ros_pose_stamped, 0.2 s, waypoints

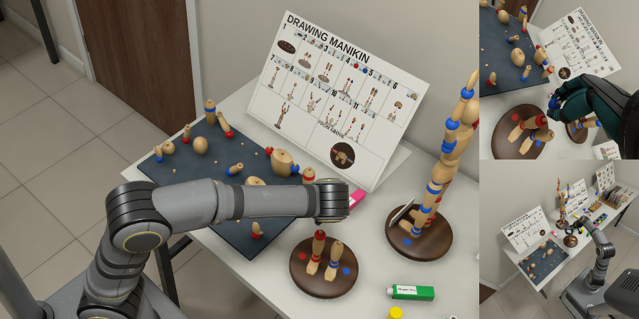R 471 -142 967, 0 0 -100, 86 51 0, 17, tips 13 23 104, 20 53 106, 5 53 105. Base. Camera -96 -493 1885, 46 47 -76, 71 -70 -1
pose: {position: {x: 0.4705, y: -0.1423, z: 0.9673}, orientation: {x: -0.494, y: -0.869, z: 0.000, w: 0.002}}
gripper: {position: 0.0175}
thumb: {thumb_x: 0.0125, thumb_y: 0.0231, thumb_z: 0.1043}
index: {index_x: 0.0203, index_y: 0.0531, index_z: 0.1055}
middle: {middle_x: 0.0049, middle_y: 0.0532, middle_z: 0.1054}
base: {forward: 0.0000, left: 0.0000, turn_left: 0.000}

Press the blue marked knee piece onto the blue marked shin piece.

pose: {position: {x: 0.4733, y: -0.1982, z: 0.9446}, orientation: {x: -0.552, y: -0.834, z: 0.003, w: 0.004}}
gripper: {position: 0.0025}
thumb: {thumb_x: 0.0126, thumb_y: 0.0276, thumb_z: 0.1032}
index: {index_x: 0.0201, index_y: 0.0513, index_z: 0.1051}
middle: {middle_x: 0.0058, middle_y: 0.0504, middle_z: 0.1044}
base: {forward: 0.0008, left: -0.0005, turn_left: 0.001}
